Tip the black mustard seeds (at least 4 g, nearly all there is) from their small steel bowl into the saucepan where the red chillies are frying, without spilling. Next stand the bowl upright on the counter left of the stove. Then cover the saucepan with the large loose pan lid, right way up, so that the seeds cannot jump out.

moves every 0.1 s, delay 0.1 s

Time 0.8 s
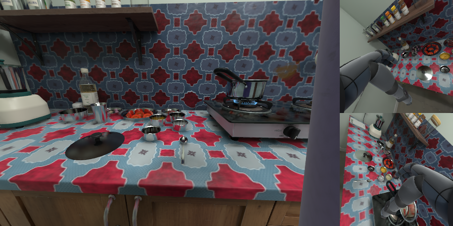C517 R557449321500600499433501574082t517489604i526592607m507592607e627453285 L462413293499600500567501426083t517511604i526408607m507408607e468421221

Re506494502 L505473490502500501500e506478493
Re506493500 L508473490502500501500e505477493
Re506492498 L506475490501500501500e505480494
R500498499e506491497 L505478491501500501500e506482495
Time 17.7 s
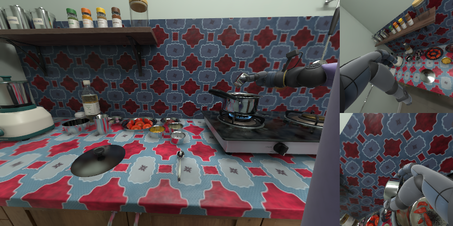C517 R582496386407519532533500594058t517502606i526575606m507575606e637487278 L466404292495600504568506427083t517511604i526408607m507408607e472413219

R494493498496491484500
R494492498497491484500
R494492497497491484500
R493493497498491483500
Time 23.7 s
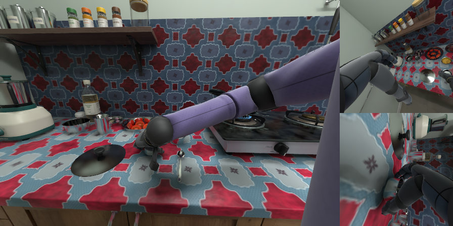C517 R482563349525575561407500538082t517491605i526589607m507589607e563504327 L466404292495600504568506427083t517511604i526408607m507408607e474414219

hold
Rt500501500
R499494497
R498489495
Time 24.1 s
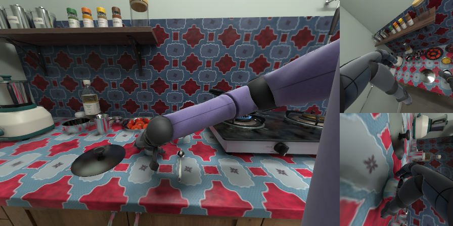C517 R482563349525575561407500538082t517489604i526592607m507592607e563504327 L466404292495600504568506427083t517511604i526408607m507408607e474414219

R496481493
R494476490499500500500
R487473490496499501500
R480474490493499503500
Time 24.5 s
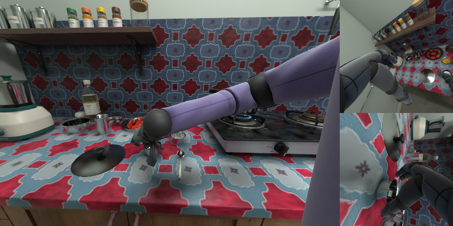C517 R480556347525575561407500538082t517489604i526592607m507592607e563502328 L466404292495600504568506427083t517511604i526408607m507408607e474414219

R473477493489499505500
R468482495486499506500e481491501
R465486497484498506500e478492500 Le501501502
R464489496484498507500e477494499
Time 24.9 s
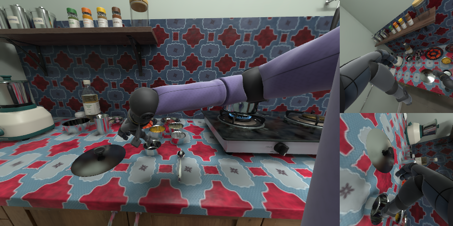C517 R469547344519585549407500537082t517489604i526592607m507592607e557498329 L466404292495600504568506427083t517511604i526408607m507408607e473413219

R464494497484498507500e476499496
R463497497484498507500 L500499497e502502503
R463502497483498506500 Le506505505
R465505498484499506500
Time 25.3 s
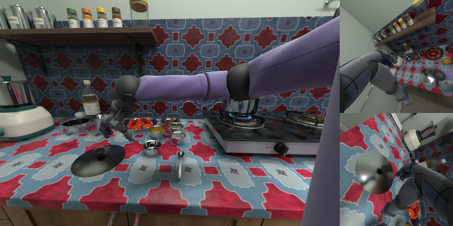C517 R451546342508597524406500533082t517489604i526592607m507592607e543498326 L466404292496600504568506427083t517511604i526408607m507408607e474415219

R468505498486499506500
R473506497488499505500
R481504498491499504500
R488502498495499503500
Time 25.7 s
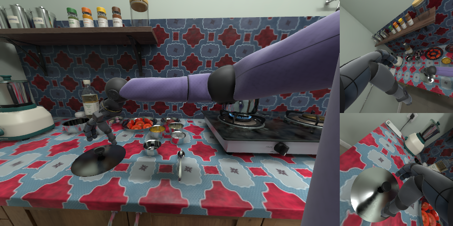C517 R440553339502600505405500532082t517489604i526592607m507592607e536503321 L468408290495600504568506427083t517511604i526408607m507408607e476418217

hold
R499499499
R500498499500500500500
hold
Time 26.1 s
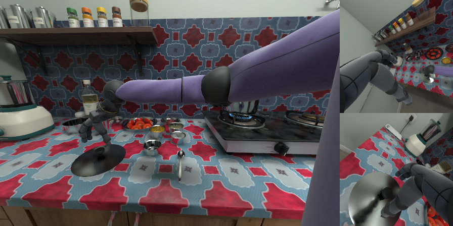C517 R437554339499600500405499531082t517489604i526592607m507592607e534504319 L468408290495600504568506427083t517511604i526408607m507408607e476418217

hold
hold
hold
hold
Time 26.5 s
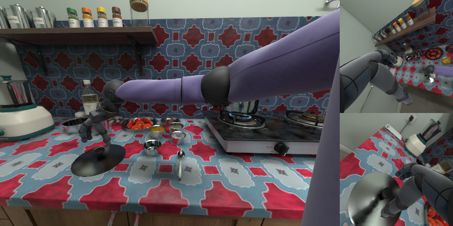C517 R437554339499600500405500531082t517489604i526592607m507592607e533504319 L468408290495600504568506427083t517511604i526408607m507408607e476418217

hold
hold
hold
hold
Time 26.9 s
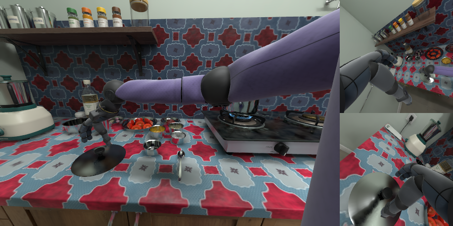C517 R436549341499600500405500531082t517489604i526592607m507592607e532500321 L466404292495600504568506427083t517511604i526408607m507408607e474414219

hold
hold
hold
hold
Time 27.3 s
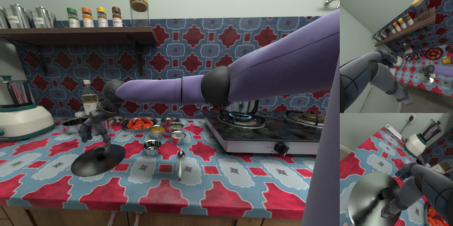C517 R436549341499600500405500531082t517489604i526592607m507592607e532500321 L466404292495600504568506427083t517511604i526408607m507408607e474414219

hold
hold
hold
hold
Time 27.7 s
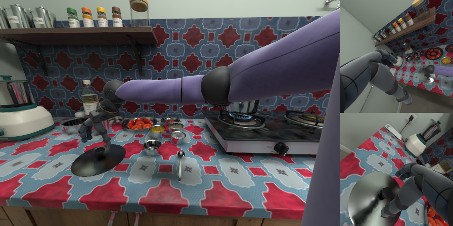C517 R436549341500600500405500531082t517489604i526592607m507592607e532500321 L466404292495600504568506427083t517511604i526408607m507408607e474414219

hold
hold
hold
hold
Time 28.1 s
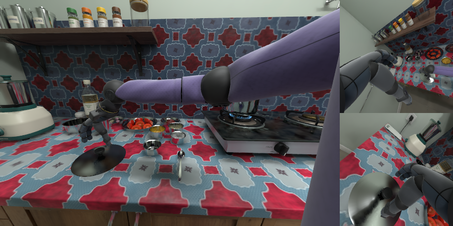C517 R436549341500600500405500531082t517489604i526592607m507592607e532500321 L466404292495600504568506427083t517511604i526408607m507408607e474414219

hold
hold
hold
hold
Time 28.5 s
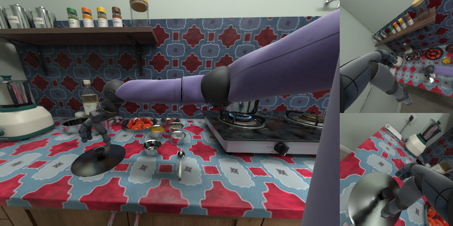C517 R436549341499600500405500531082t517489604i526592607m507592607e532500321 L466404292495600504568506427083t517511604i526408607m507408607e474414219

hold
hold
hold
hold
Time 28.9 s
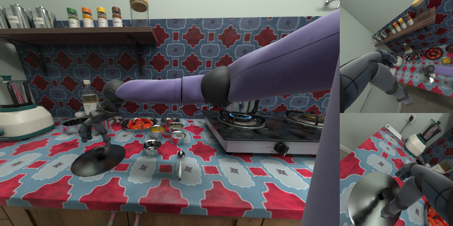C517 R436549341499600500405500531082t517489604i526592607m507592607e532500321 L466404292495600504568506427083t517511604i526408607m507408607e474414219

hold
hold
hold
hold
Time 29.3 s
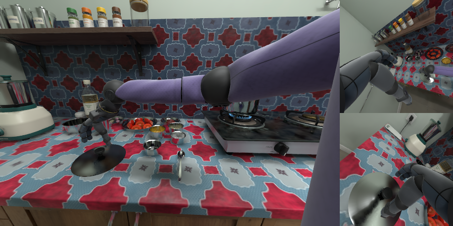C517 R436549341499600500405500531082t517489604i526592607m507592607e532500321 L466404292495600504568506427083t517511604i526408607m507408607e474414219

hold
hold
hold
hold
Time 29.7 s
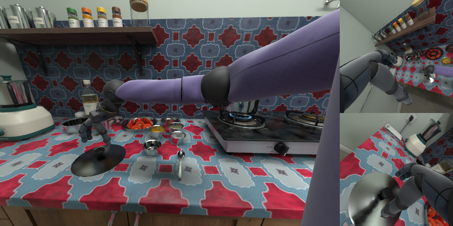C517 R436549341500600500405500531082t517489604i526592607m507592607e532500321 L466404292495600504568506427083t517511604i526408607m507408607e474414219

hold
hold
hold
hold
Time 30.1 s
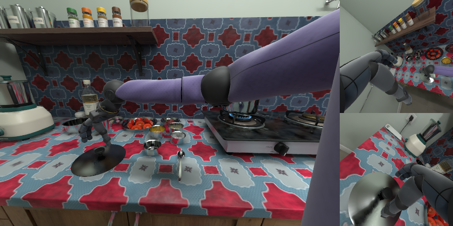C517 R436549341499600500405500531082t517489604i526592607m507592607e532500321 L466404292495600504568506427083t517511604i526408607m507408607e474414219

hold
hold
hold
hold
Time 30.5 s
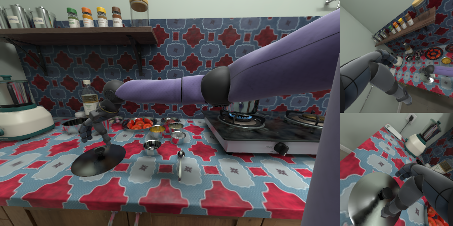C517 R436549341499600500405500531082t517489604i526592607m507592607e532500321 L466404292495600504568506427083t517511604i526408607m507408607e474414219

hold
hold
hold
hold
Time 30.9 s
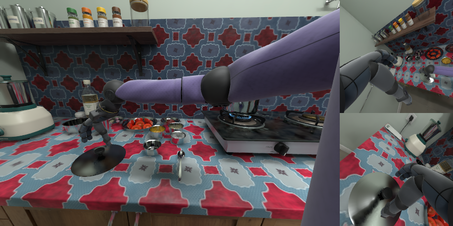C517 R436549341499600500405500531082t517489604i526592607m507592607e532500321 L466404292495600504568506427083t517511604i526408607m507408607e474414219

hold
hold
hold
hold
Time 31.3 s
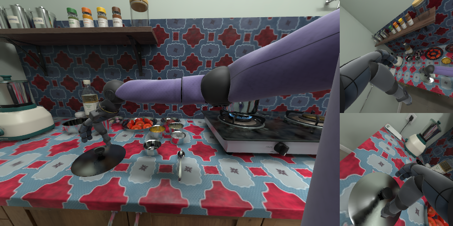C517 R436549341499600500405500531082t517489604i526592607m507592607e532500321 L466404292495600504568506427083t517511604i526408607m507408607e474414219

hold
hold
hold
hold
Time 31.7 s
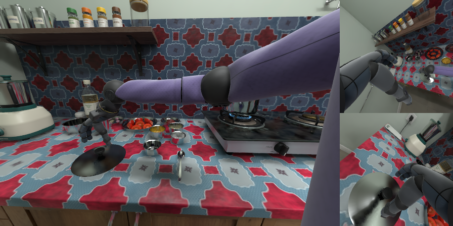C517 R436549341500600500405500531082t517489604i526592607m507592607e532500321 L466404292495600504568506427083t517511604i526408607m507408607e474414219

hold
hold
hold
hold
